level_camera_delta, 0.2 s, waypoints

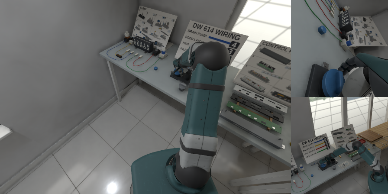R 249 608 732, 35 92 18, -29 -8 95, 77, tips 15 1 124, 21 93 125, 4 93 125. Base. Camera 657, 0 78 62, 100 0 0

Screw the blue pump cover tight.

R496500498496514514500t500500500i500500500m500500500 B500500500
